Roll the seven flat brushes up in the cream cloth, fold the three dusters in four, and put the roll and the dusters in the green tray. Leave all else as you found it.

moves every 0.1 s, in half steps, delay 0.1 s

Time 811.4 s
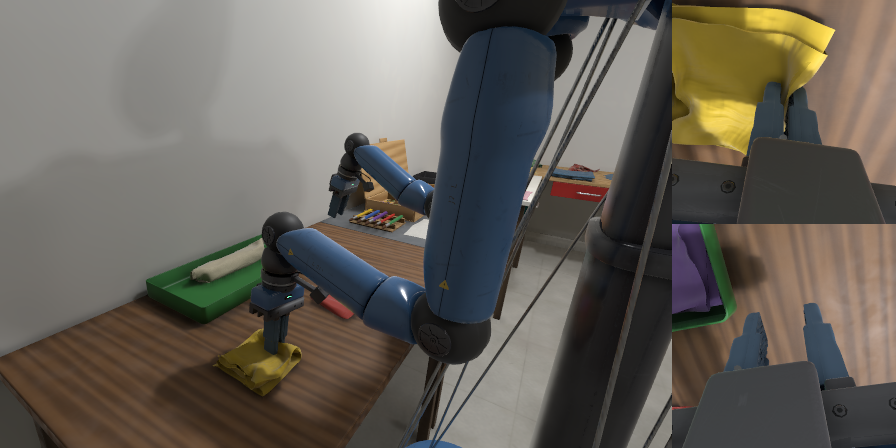C518 R501581521477596515554500584032e568554461 L473610390493599490561512579007e537561345

L497504492
hold
L499504498
hold
hold
L499502498500500500497
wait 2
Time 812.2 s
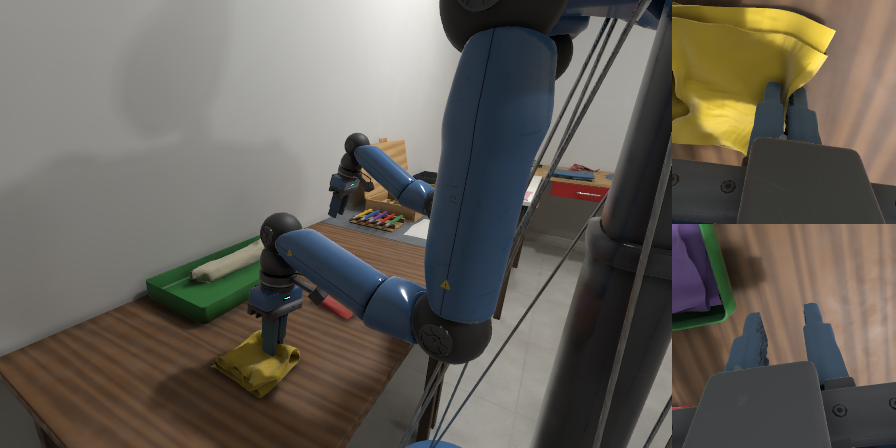C518 R501581521477596515554500584032e568554461 L472610389493599489561513579007e537561345

L500500497
L498494497503500500500
L496490495
L494480495504498502500
L491472494504498502500
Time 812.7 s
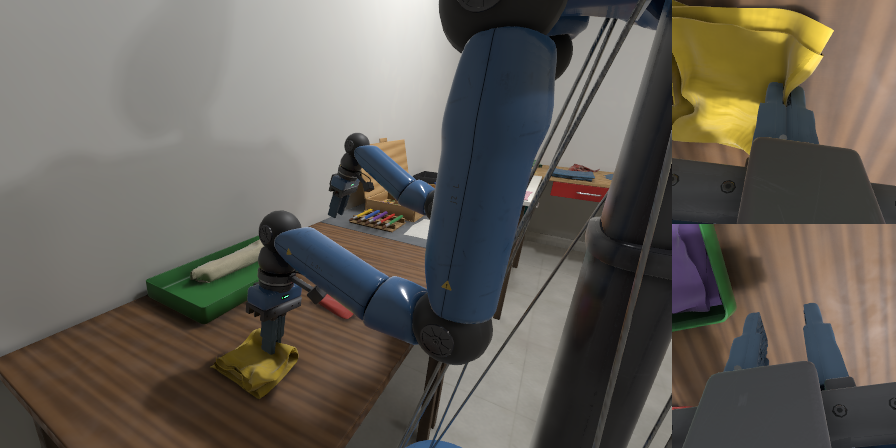C518 R501581521477596515554500584032e568554461 L471608388493599491560512579004e538561344

L490464493504500502490
L490460493505500504500
L488462494505498504500
L485462494505498504500
L482460496505498506500
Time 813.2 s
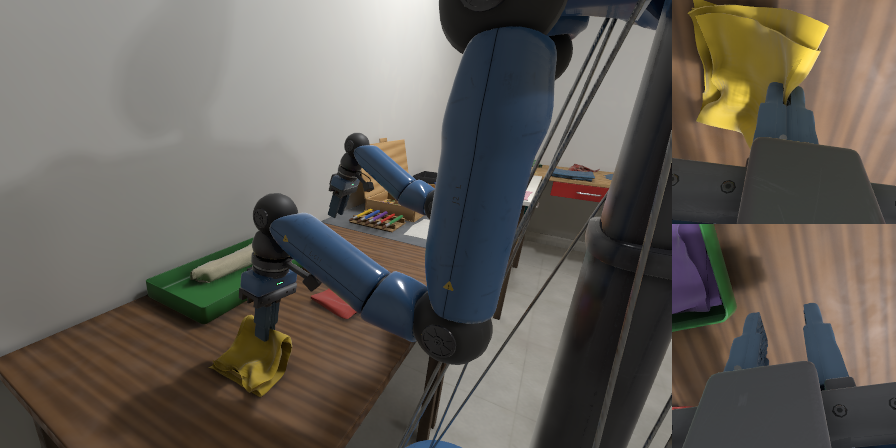C518 R501581521477596515554500584032e568554461 L468598386490599496559509580004e537561345

L480460500507498510500
L475458504508496511500
L469458506507496512500
L465460506507498512500
L462464509508498511500
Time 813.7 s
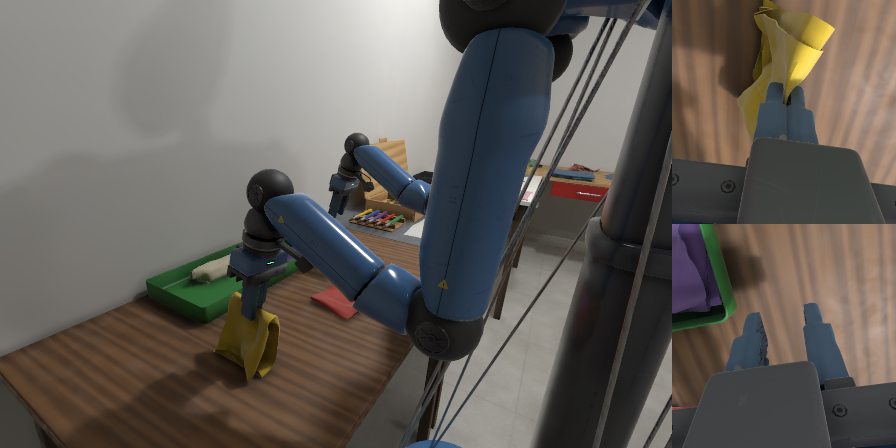C518 R501581521477596515554500584032e568554461 L461587387481598502556510582004e534561347

L451466514504496509500
L440470517
L428472524500496503500
L417474529501496504500
L416476531
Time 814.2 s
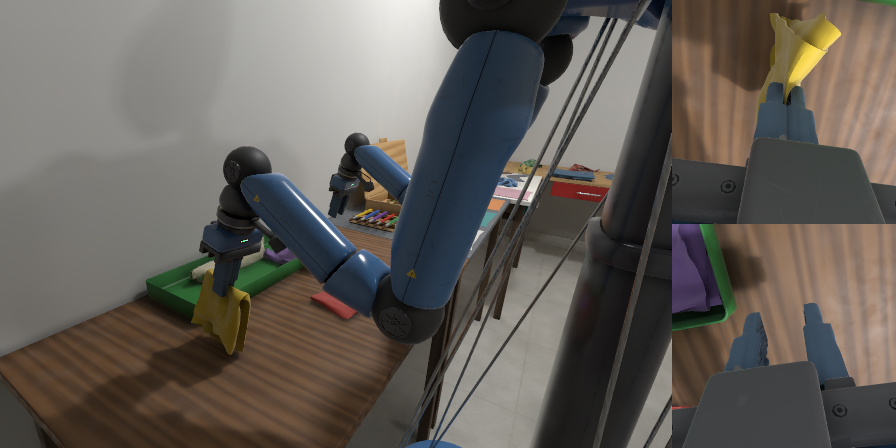C518 R501581521477596515554500584032e568554461 L447579391475597504553510584004e523560353

L423478527501498504500
L443484520501496504500
L461490514
L480494507
hold
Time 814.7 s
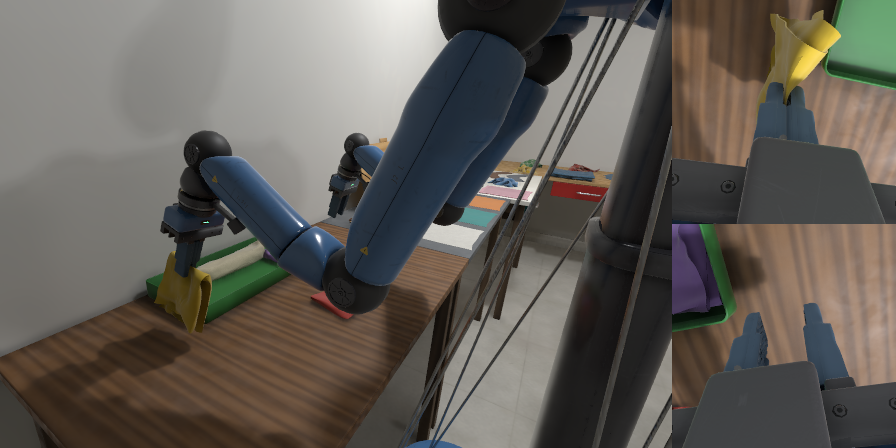C518 R501581521477596515554500584032e568554461 L429574398472596504551511585004e507555362

hold
hold
hold
hold
hold
